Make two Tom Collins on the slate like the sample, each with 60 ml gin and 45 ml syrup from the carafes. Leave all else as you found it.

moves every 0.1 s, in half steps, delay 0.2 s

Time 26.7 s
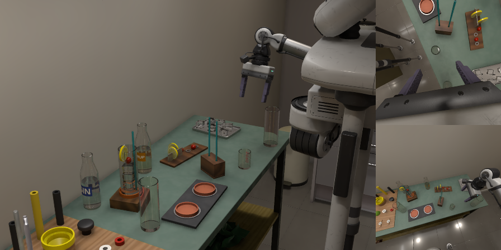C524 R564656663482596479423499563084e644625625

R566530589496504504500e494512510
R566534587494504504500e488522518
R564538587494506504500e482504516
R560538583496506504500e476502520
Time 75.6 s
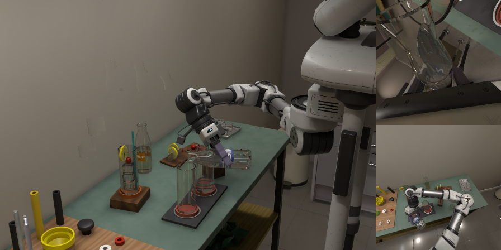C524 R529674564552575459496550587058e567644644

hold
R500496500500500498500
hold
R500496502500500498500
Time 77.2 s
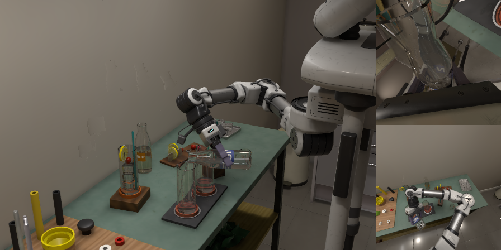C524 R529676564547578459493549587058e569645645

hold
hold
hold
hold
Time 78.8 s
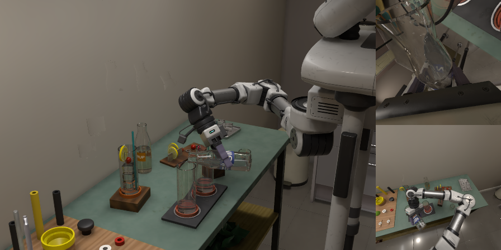C524 R529676564546579460492549587058e570645645

hold
R500494500500500494500
R500488500500500490500
R500486500500500486500
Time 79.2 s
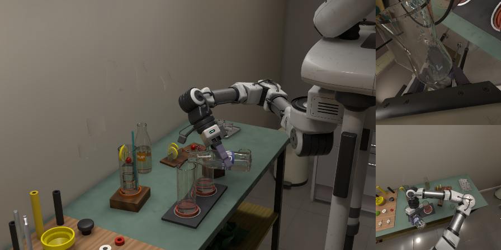C524 R529676564547578459492549587058e569645645

R500484500500500484500
R500484500500500484500
R500486500500500486500
R500490500
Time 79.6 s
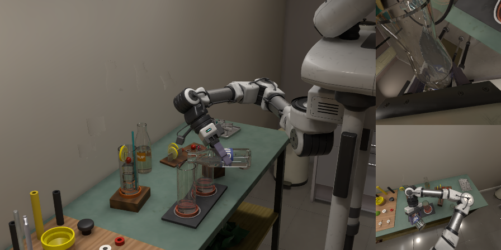C524 R529673564555573460498550587058e566643644

R500494500500500496500
R500496500500500498500
hold
R500506500500500508500
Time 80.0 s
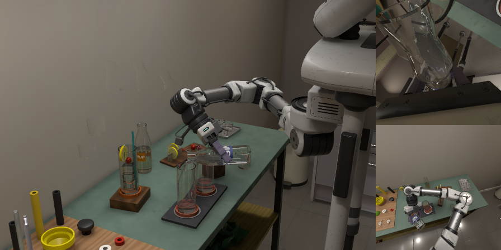C524 R529672564558571460500550587058e565642644

R500516500500500518500
R500522502499500526500
R498524500499500530500
R496526500499500532500
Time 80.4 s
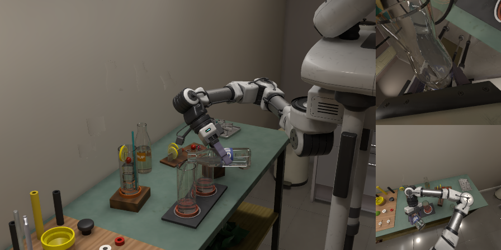C524 R529675564550576460494549587058e568644645

R494524500499500532500
R492522500497502534500
R490520500497502534500
R488516502499500532500
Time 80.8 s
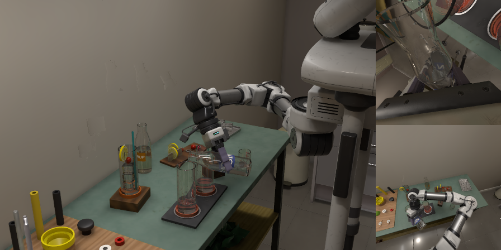C524 R528680564531586459483548586058e576648646

R486512502499500530500
R486508500499500526500
R490506500500500520500
R494502500500500512500
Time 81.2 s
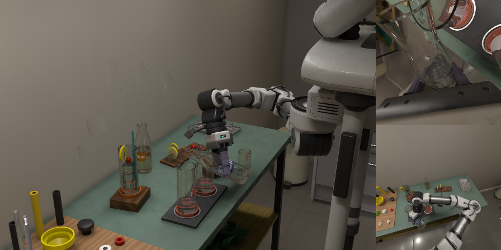C524 R525683564512590458473543586058e583653647

hold
hold
hold
hold
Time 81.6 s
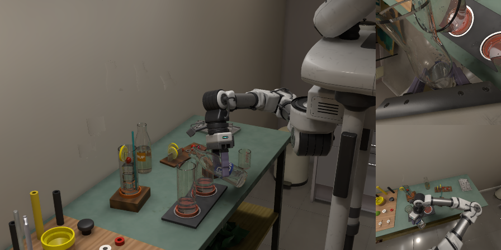C524 R524684564507591458471542586058e585654647

hold
hold
hold
hold
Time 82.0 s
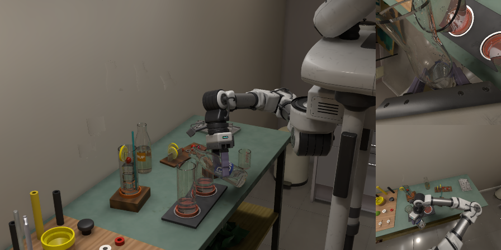C524 R524684564507591458471542586058e585654647

hold
hold
hold
hold
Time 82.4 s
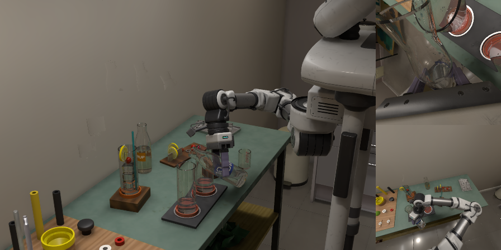C524 R524684564507591458471542586058e585654647

hold
hold
hold
hold
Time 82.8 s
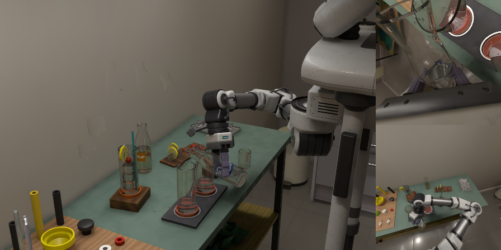C524 R524684564507591458471542586058e585654647

hold
hold
hold
hold
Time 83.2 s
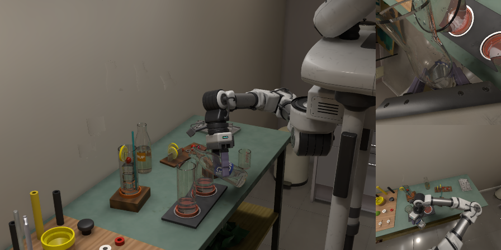C524 R524684564507591458471542586058e585654647

hold
hold
hold
hold
